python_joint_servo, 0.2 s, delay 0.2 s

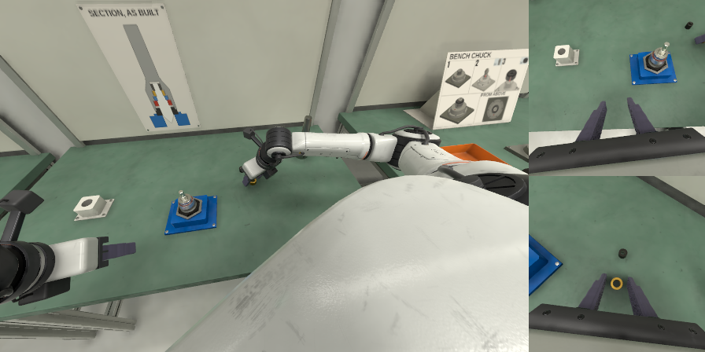R joints 39 64 -52 119 -134 73 51, 491 -303 820, 47 0 -88, -1 -100 0, 48. L joints 57 40 -58 126 -127 93 46, 455 104 901, 41 -21 -89, -44 -90 0, 49. Torso joints 332. Base. Camera 130 -52 1301, 52 -45 -73, -65 -76 0
right.servo_j([0.679, 1.116, -0.903, 2.082, -2.332, 1.273, 0.892])
right.gripper.move(0.048)
left.servo_j([0.988, 0.691, -1.018, 2.198, -2.210, 1.616, 0.797])
left.gripper.move(0.049)
torso.move(0.332)
base.move(0.000, 0.000, 0.000)

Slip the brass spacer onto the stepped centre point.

right.gripper.move(0.000)
